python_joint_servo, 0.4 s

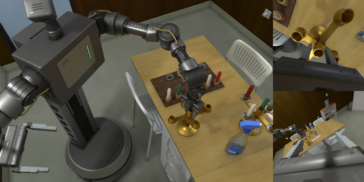R joints -27 79 89 137 -65 20 -53, 391 -399 579, 80 52 -30, 49 -86 -16, 110. L joints 92 12 -111 57 -73 13 28, 646 191 166, 0 0 -100, 95 -32 0, 43. Torso joints 772. Camera 792 -488 1195, -36 51 -78, 86 51 -6
right.servo_j([-0.471, 1.383, 1.546, 2.392, -1.134, 0.350, -0.918])
right.gripper.move(0.110)
left.servo_j([1.603, 0.206, -1.945, 0.987, -1.273, 0.224, 0.480])
left.gripper.move(0.043)
torso.move(0.772)

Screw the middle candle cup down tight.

right.servo_j([-0.477, 1.369, 1.540, 2.401, -1.127, 0.345, -0.927])
left.servo_j([1.600, 0.203, -1.967, 0.986, -1.251, 0.235, 1.316])
torso.move(0.777)
